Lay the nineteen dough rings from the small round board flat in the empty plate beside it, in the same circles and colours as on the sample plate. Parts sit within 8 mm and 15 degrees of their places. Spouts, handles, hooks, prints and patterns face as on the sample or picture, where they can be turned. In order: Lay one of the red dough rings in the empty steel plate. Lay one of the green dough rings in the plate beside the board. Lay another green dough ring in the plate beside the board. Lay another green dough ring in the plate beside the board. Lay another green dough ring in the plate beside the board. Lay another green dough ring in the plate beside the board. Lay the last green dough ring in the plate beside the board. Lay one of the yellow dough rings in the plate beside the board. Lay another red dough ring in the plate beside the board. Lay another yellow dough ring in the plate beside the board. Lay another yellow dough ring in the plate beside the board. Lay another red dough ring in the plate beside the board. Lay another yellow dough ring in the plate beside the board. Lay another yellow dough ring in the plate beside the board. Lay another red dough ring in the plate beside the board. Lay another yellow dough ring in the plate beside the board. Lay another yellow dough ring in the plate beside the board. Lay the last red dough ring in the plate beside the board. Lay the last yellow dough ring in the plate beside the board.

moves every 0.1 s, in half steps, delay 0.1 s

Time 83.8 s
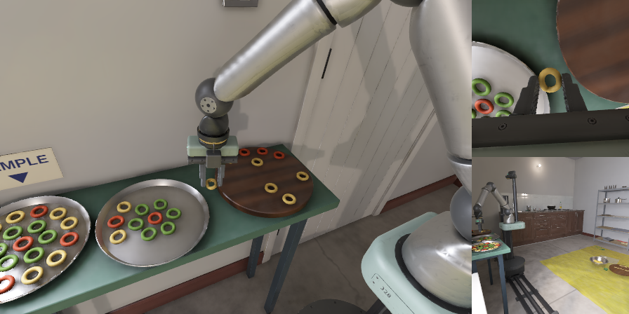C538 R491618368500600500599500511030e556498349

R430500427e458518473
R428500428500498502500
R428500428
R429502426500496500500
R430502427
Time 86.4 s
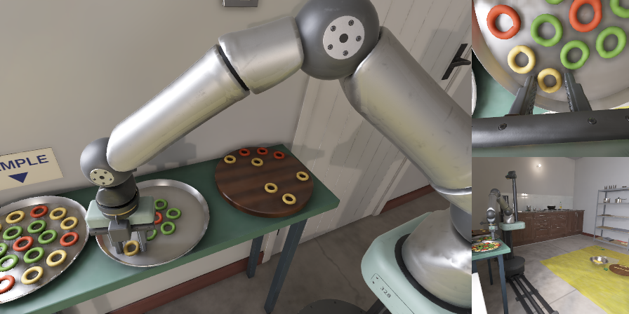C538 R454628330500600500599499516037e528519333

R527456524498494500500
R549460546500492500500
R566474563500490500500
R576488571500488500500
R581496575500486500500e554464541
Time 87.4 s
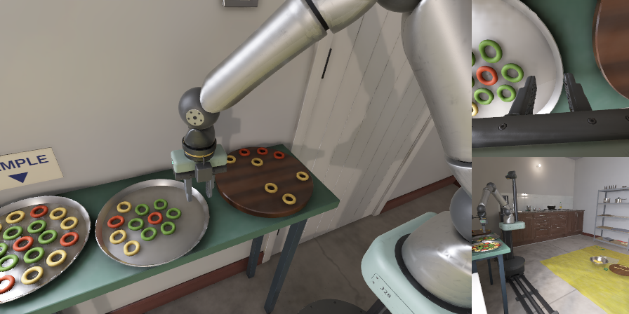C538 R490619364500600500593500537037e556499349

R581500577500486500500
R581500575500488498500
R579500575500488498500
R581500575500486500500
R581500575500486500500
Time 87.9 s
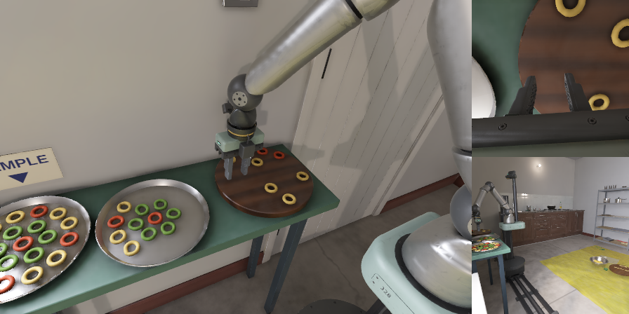C538 R513619385500600500587500548037e570495357

R581500575500488500500e552498531
R581502575500488500500e552500531
R581502577502486500500e548502528
R576504571502486498500e544504527
R571506564500488498500
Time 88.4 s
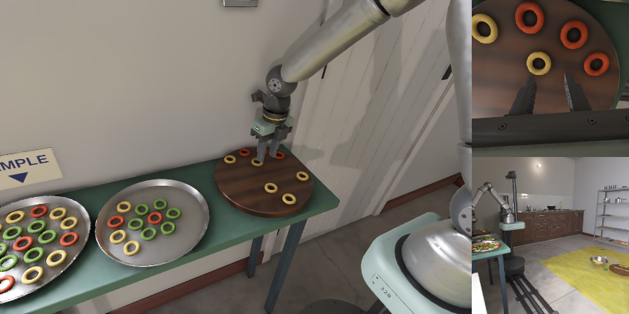C538 R533619404500600500581500558037e581495363

R552512549500490500500
R532516531500494500500
R515512514
hold
hold
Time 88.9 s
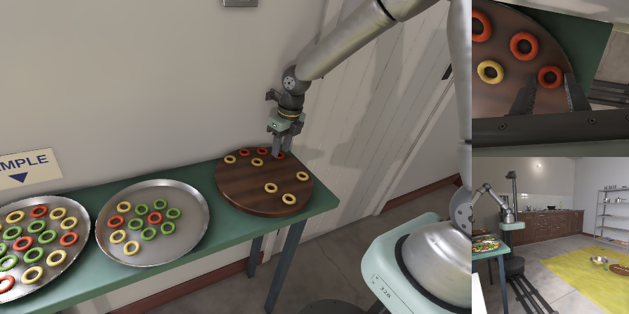C538 R544622413500600500577500563037e588497369

hold
R500512500500500500505
R500522500
R500516500
R500506500
hold
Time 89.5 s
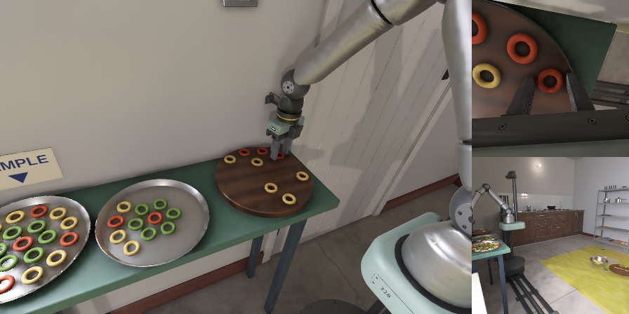C538 R544625413500600500577500563042e587499371

hold
hold
hold
R500500500500500500488
hold
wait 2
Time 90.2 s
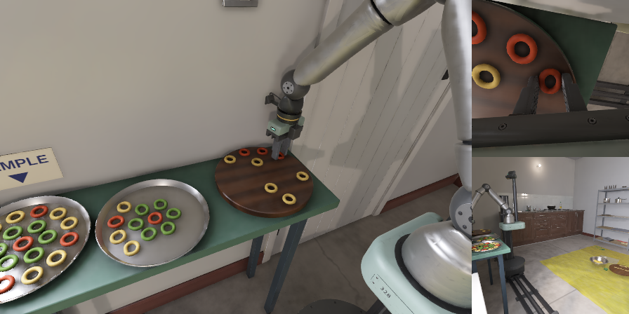C538 R544625413500600500577500563030e587499371

R498490498
R495474497
R482468481
R462472458
R442482437
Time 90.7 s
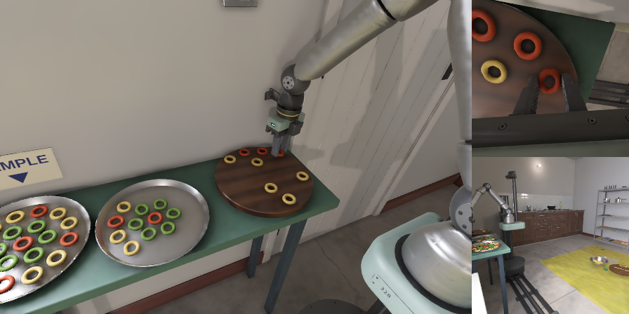C538 R541620410500600500577500563030e586495366

R434492429
R431498425e465494476
R429498424e465498478
R429498424e461500477
R429500424e459502477
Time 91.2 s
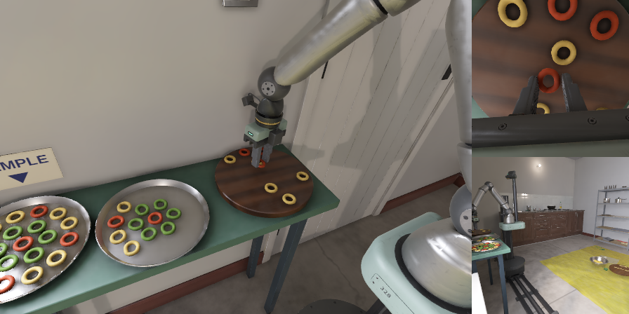C538 R524618392500600500577500563030e578494360

R429500424e457504477
R429500424e457506477
R429500424e455508476
R429502424e455512476
R429500424e455514476
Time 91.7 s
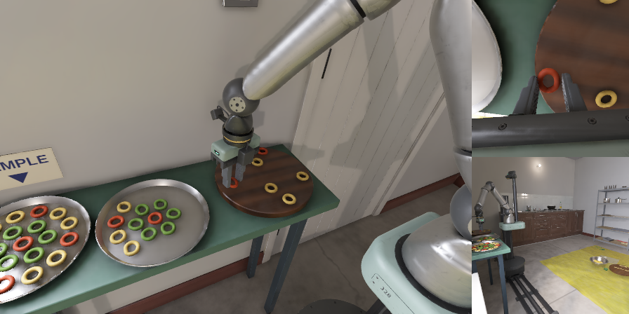C538 R504618371500600500577500563030e565495353

R429500426e455514476
R429500426e453516474
R429500424e452520472
R429502422e452524472
R431502423e452526472
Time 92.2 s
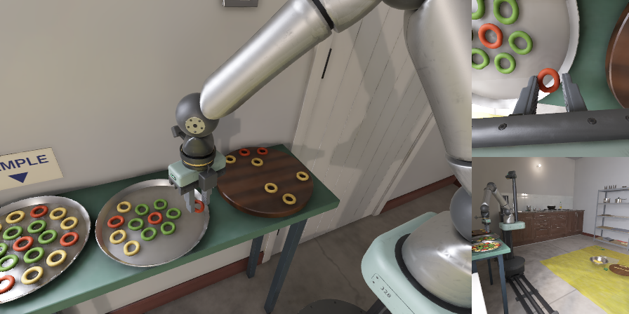C538 R484618350500600500577500563030e552500346

R432506427e450528471
R434516431e450534471
R449524446e457534477
R470530469e469528487
R488524488e481516495
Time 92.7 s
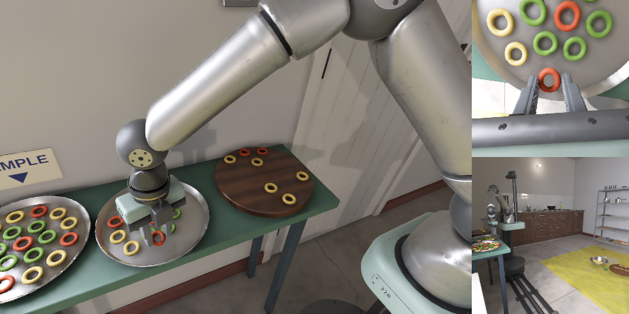C538 R466622330500600500577500563030e537510338

R495512497e494506499
R500502500
hold
R500500500
hold
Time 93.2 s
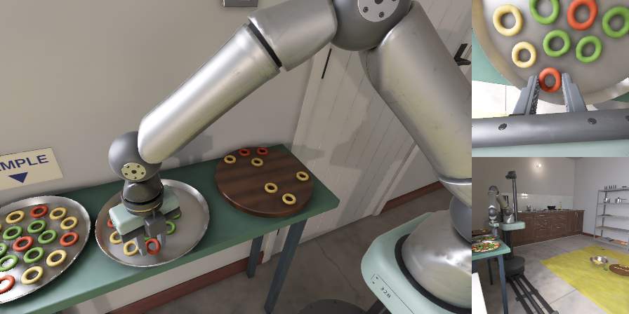C538 R465624329500600500577500563030e536510338

R500510500
R500526500
R500528500
hold
hold
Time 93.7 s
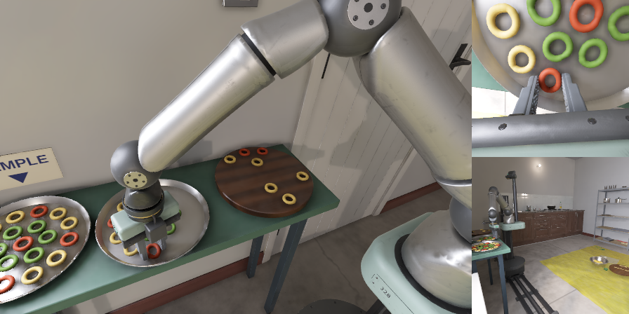C538 R465629329500600500577500563030e534513338

hold
hold
R500500500500500500507
hold
hold
hold
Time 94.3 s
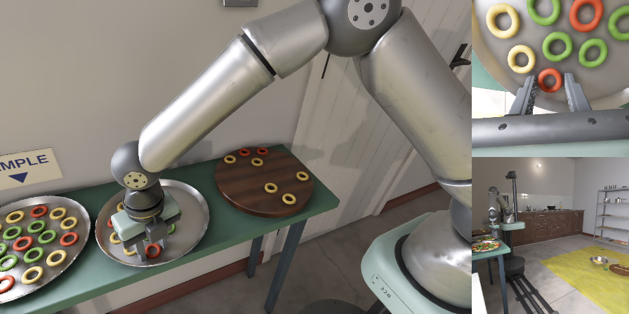C538 R465629329500600500577500563037e534513338

R500492500
R500474500
R516460509500496500500
R540456527500490500500
R563464545500486500500
R579480555500484500500e561458534
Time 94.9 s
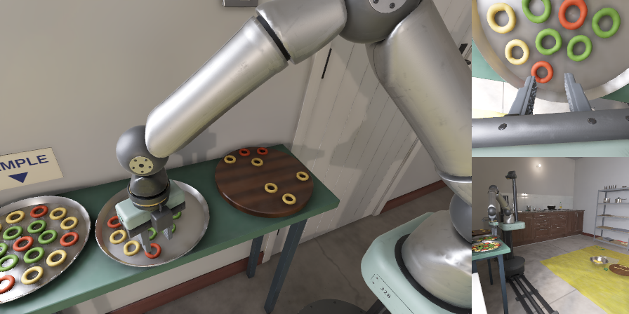C538 R471620333500600500574500567037e543504340

R586492559500482500500
R587498563500480500500
R588500561500480498500
R589500563500482498500
R587500561500482500500
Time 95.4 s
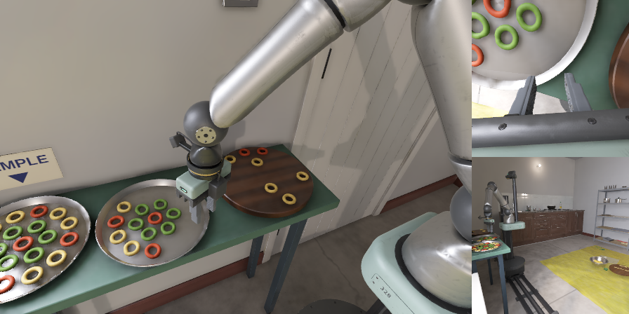C538 R495619350500600500561500579037e560495347

R588500561500482500500e561480521
R588502561502480498500e561482521
R589502563502480498500e558484518
R584502560500482500500e554486517
R581504556500482500500e550490517
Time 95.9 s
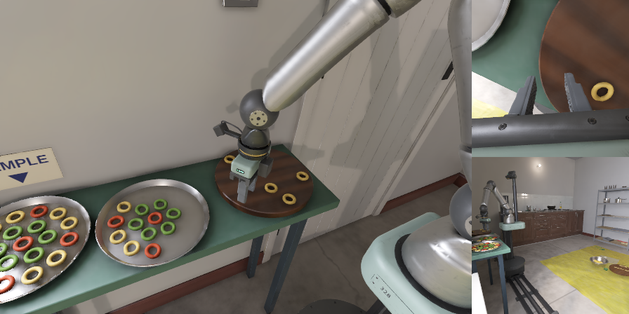C538 R517619365500600500547500588037e574491352

R568508547500484500500
R547514532500488500500
R526514518
R509508506502498498500
hold
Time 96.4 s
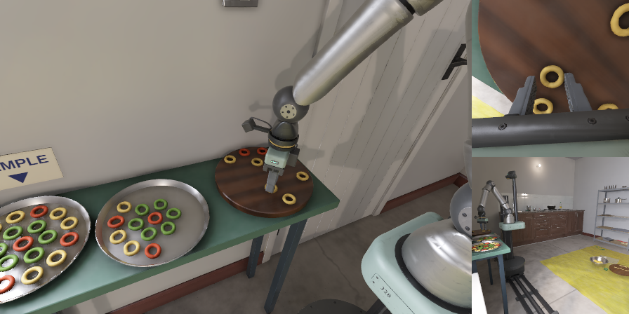C538 R533621376499600500535501594037e583490356

R498500500500500500500
hold
hold
R498512498500500500505
R498522500
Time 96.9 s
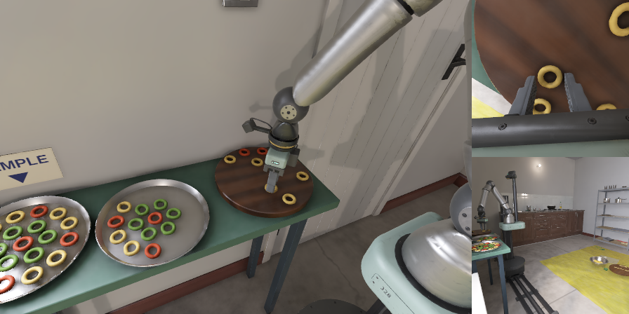C538 R533622376500600500535500594037e583490356

R500518500
hold
hold
hold
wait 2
R500500500500500500488
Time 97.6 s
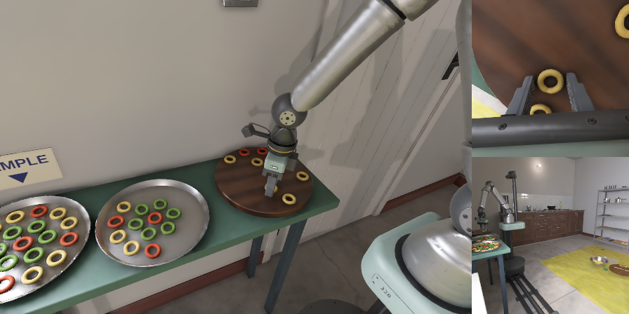C538 R533625376500600500535500594042e580491358

hold
hold
hold
R498490498
R495474497
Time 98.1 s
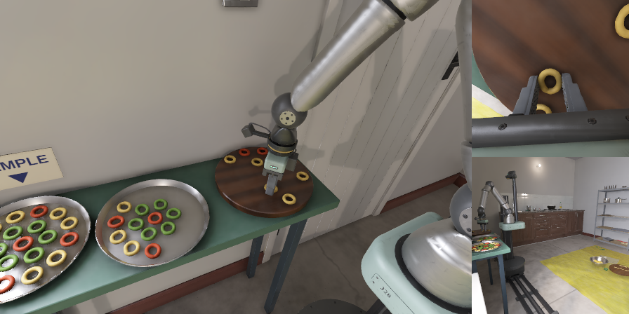C538 R533625376500600500535500594030e580491358

R479468486
R453474466
R429482448
R417490438
R413498437e448516493
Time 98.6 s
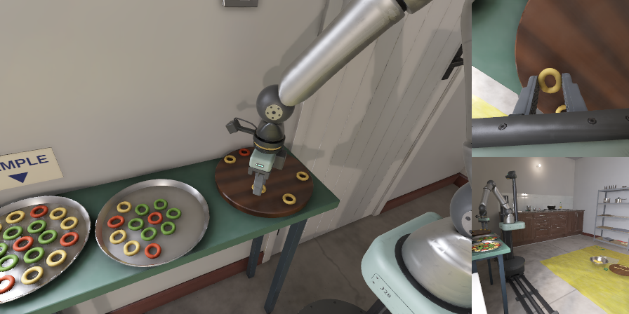C538 R521618367500600500535500594030e578489352

R413500435e446520496
R415500434e444522492
R413500435
R413502437
R415502436
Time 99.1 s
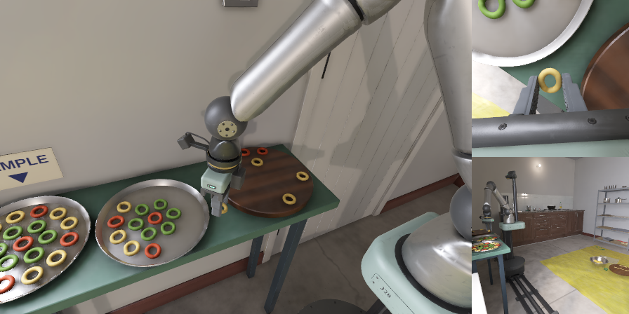C538 R494618348500600500535500594030e559496349

R415508438
R420516441
R439524454e448538491
R464530472
R483524487
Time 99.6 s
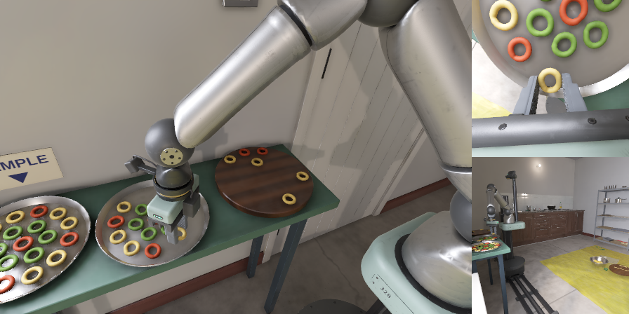C538 R476622334500600500535500594030e546504345

R493512495
hold
hold
hold
R502516500
R502530500
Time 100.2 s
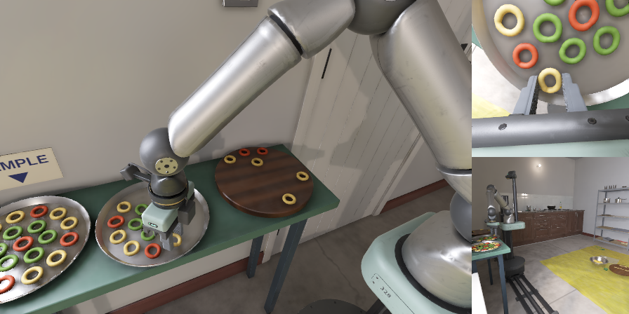C538 R475625333500600500535500594030e543507345

R500522500
hold
R500500502
hold
hold
hold
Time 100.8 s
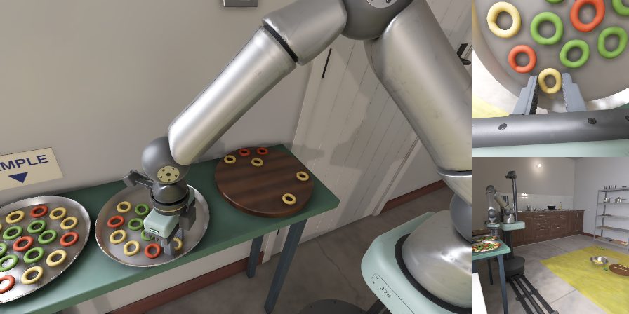C538 R475629334500600500535500594030e541509345

R500500500500500500507
hold
hold
hold
R500492500
R500476500
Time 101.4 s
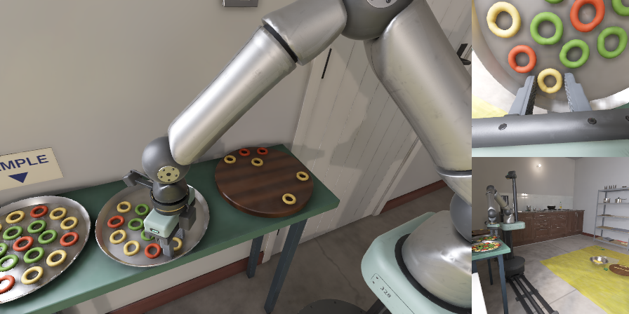C538 R475629334500600500535500594037e541509345

R508462513500498500500
R525456534500492500500
R541464556500488500500
R551480570500484500500
R555492577500484498500e550484542
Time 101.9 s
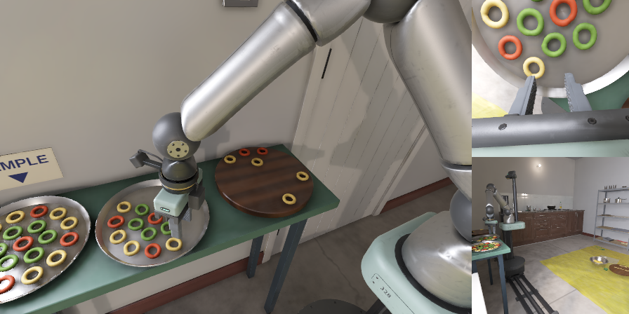C538 R480620341500600500530500595037e549502347

R557496579500484498500
R558500581500484500500
R557500579500482500500
R557502579500482500500
R557500579500484500500
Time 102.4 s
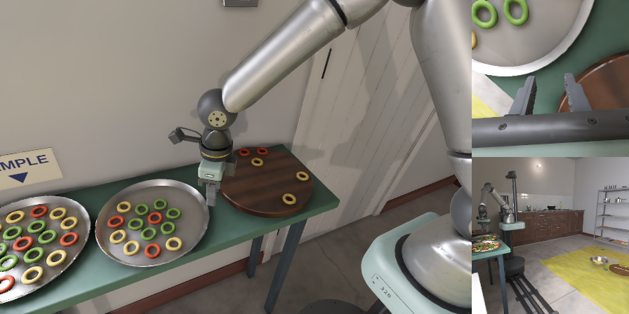C538 R496619362500600500514500599037e563499357

R559500579500484500500e549498534
R558500581500484500500e549502534
R558500581502484498500e547504532
R557500579502484498500e544504531
R557504577500484500500
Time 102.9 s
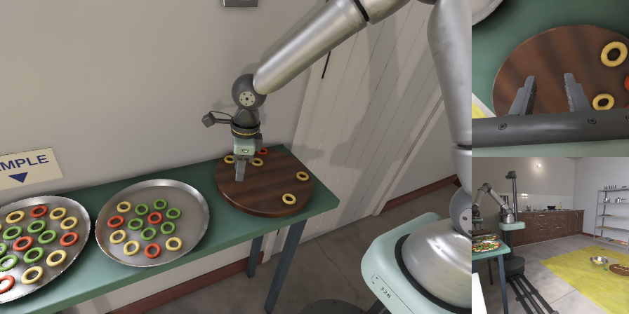C538 R512619384500600500498500600037e576498366

R554506573500484500500
R544510561500486500500
R528514542500490500500
R516514523502494500500
hold
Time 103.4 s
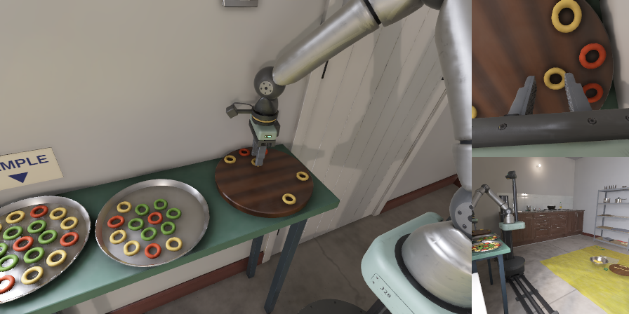C538 R525621402500600500484500599037e586501374

R500502500500500500500
hold
R500500500
R500506500500500500505
R498518500
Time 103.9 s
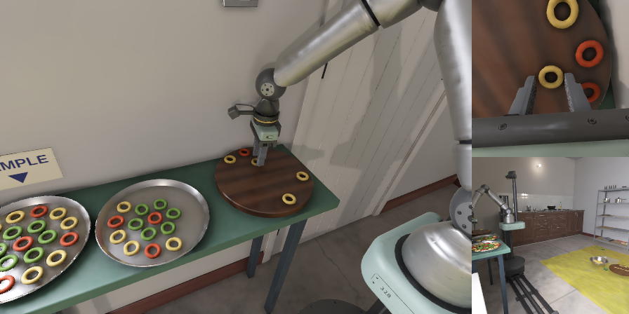C538 R526622403500600500484500599037e586501374

R498520500
hold
hold
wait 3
R500500500500500500488
hold
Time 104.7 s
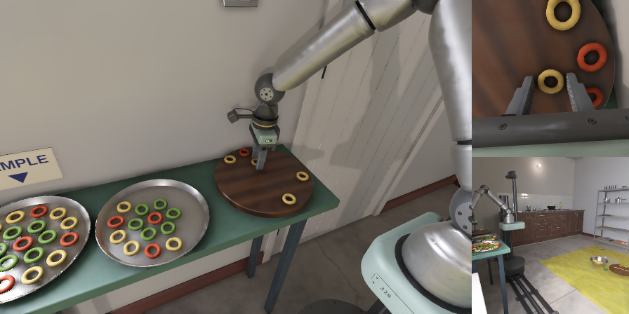C538 R525625403500600500484500599042e584503376

hold
hold
R500492500
R498478498
R487470482
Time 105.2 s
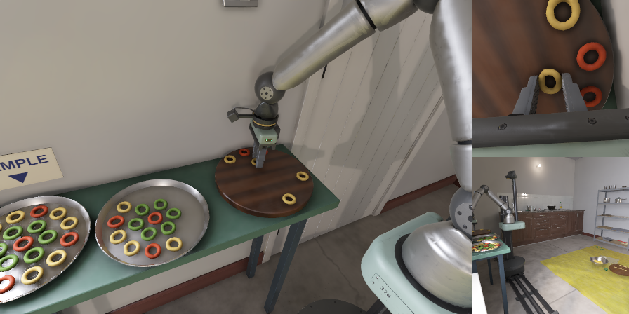C538 R525623403500600500484500599030e585503375

R470472457
R454480435e477486476
R448488426e467492478
R445496423e461496477
R442500419e457500475
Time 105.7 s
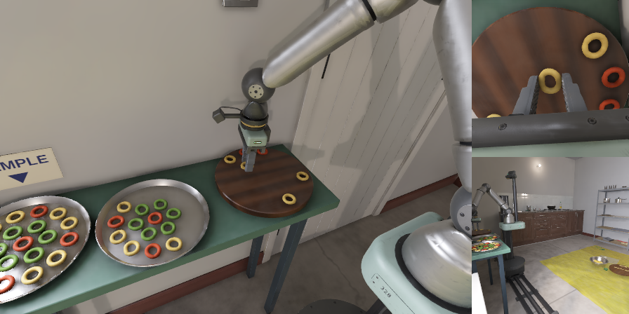C538 R515618388500600500484500599030e580499369

R442500419e455502476
R443500421e455504478
R443500423
R443500421
R443502421
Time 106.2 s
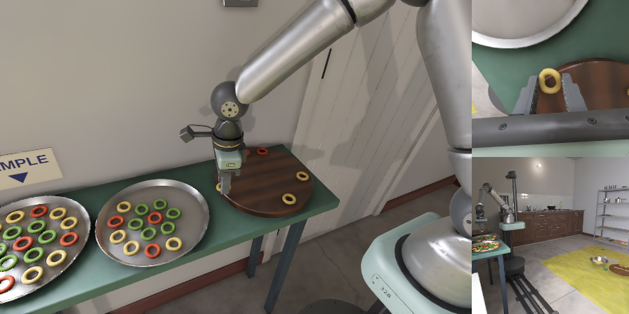C538 R499618366500600500484500599030e568499362

R443504421
R445508423
R450516428e452522480
R459522444e457524490
R476528468
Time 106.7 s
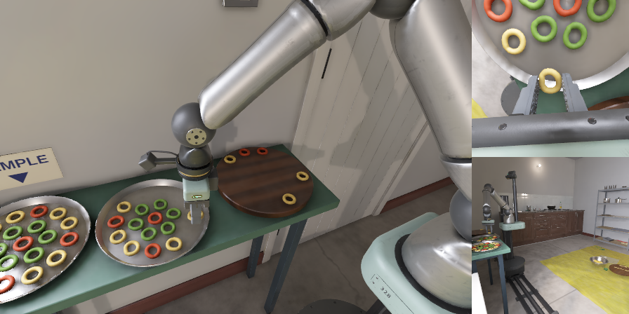C538 R484621345500600500484500599030e554503355

R489524486
R497512496
hold
hold
R500500500
R500504500
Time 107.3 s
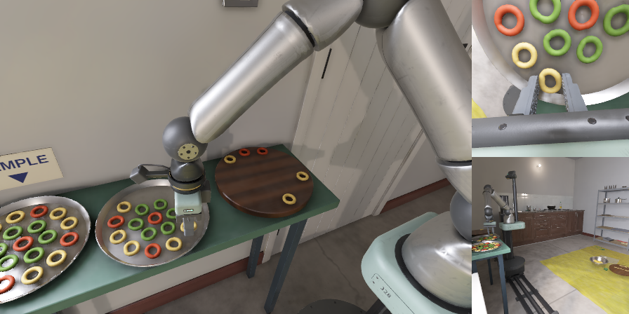C538 R482624343500600500484500599030e549506354

R500518500
R500530500
R500522500
hold
hold
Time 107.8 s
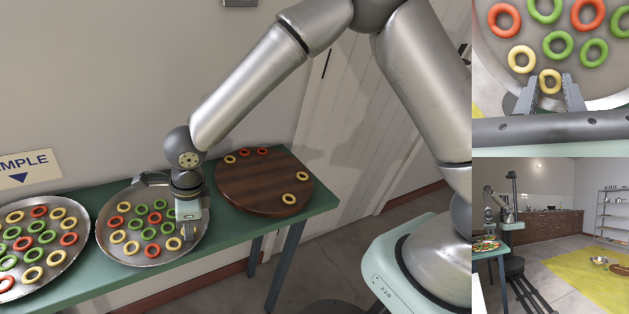C538 R482629343500600500484500599030e547508355

R500500500500500500507
hold
hold
hold
R500496500
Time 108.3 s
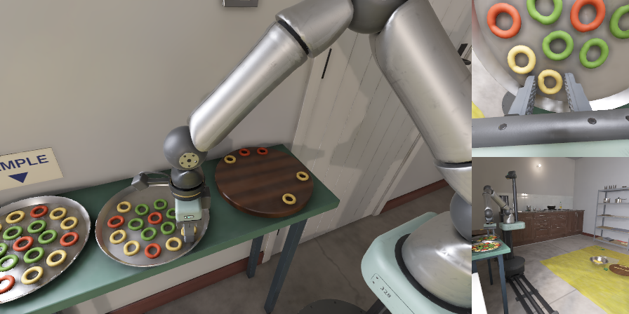C538 R482629343500600500484500599037e547508355

R500482500
R503468506500502500500
R517460525500510502500
R531458549499520504500
R543470569499526506500
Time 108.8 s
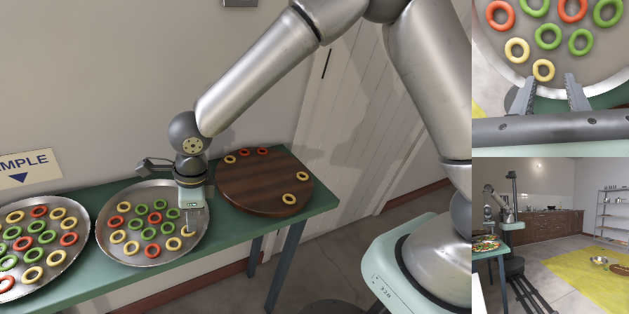C538 R484622346499600500489500599037e551505354

R552488582499528506500
R554496586499530506500e555482522
R555498588501530508500e551486521
R555500588501530508500
R554500586501530506500
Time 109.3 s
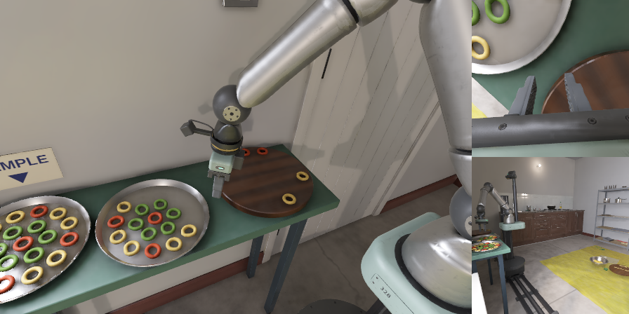C538 R499619369492600501517500599037e567498359

R554500586501530506500
R554500586503530506500
R554500586503530508500
R554500586503530508500
R555500588505532505500e532500519
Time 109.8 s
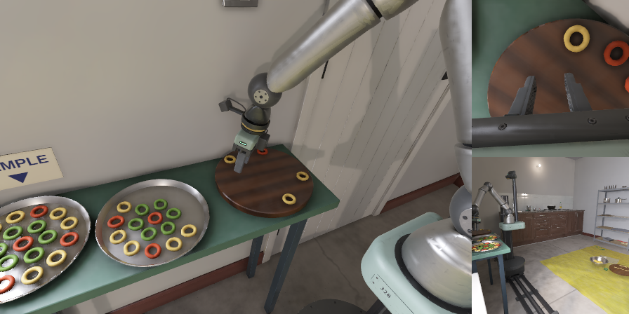C538 R514619393486599506545500590037e578495362

R552502586505532505500e530504519
R552504582503530506500
R549504576505528505500
R535510557505522503500
R521514535502514502500
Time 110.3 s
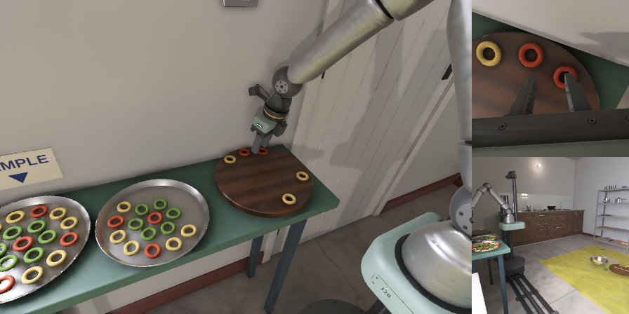C538 R528620415484598514568500573037e585496367

R511510516502508502500
hold
hold
hold
R500512500500500500505
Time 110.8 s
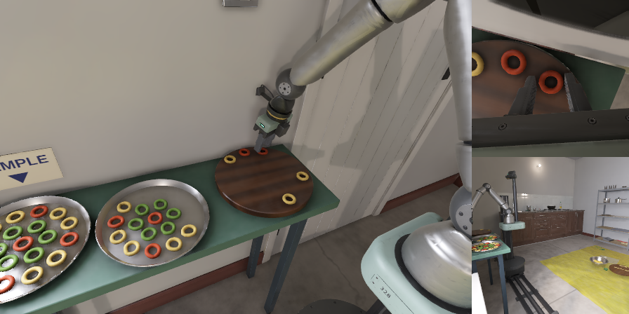C538 R530621418484597516572500570037e585497368

R500522500
R500516500
R500506500
hold
R500500500
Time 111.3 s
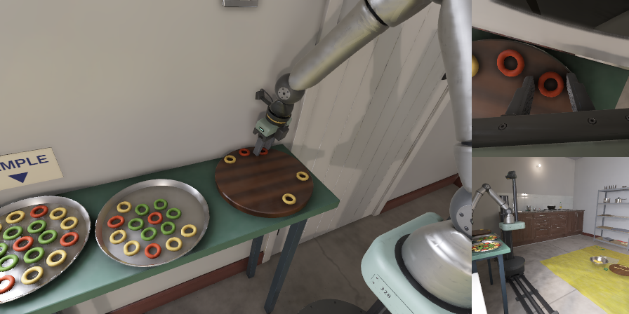C538 R530624418484597516572500570042e584498370

hold
hold
hold
R500500500500500500488
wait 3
R500492498
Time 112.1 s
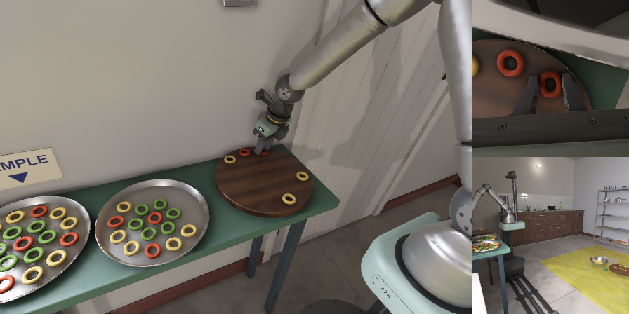C538 R530624418484597516572500570030e584498370

R497476496
R484468481
R465474454500498500500
R449484432
R441492421500496500500
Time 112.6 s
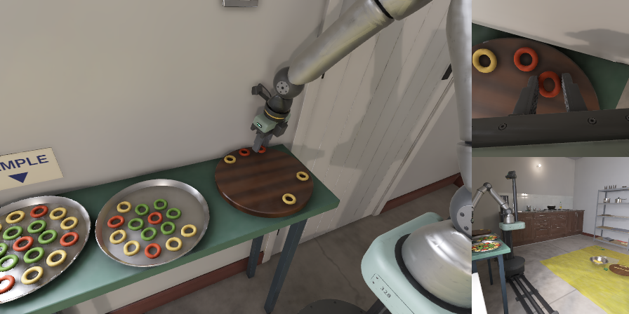C538 R526619413484597516571500570030e583495365

R438498418
R438500418500496500500e462494468
R438500416
R438500418498498498500
R438500416498496500500
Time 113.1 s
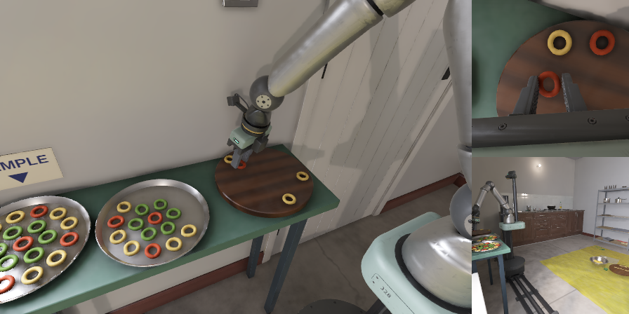C538 R508618388484597516569500572030e570493352

R438500418500496500500
R438500418500496500500
R438502418
R440508419500498500500
R443514423500496500500e459516475
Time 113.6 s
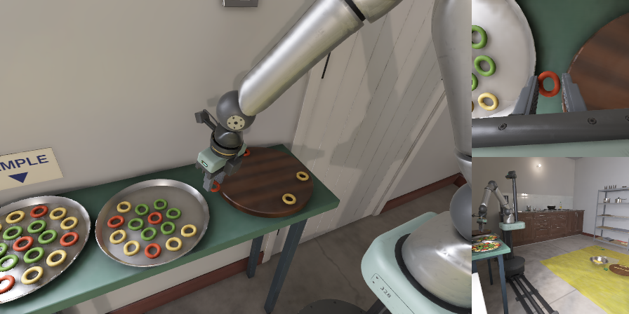C538 R492618368483597515567500574030e560493344

R455520441
R473528466500498500500
R487524484
R495512495
hold
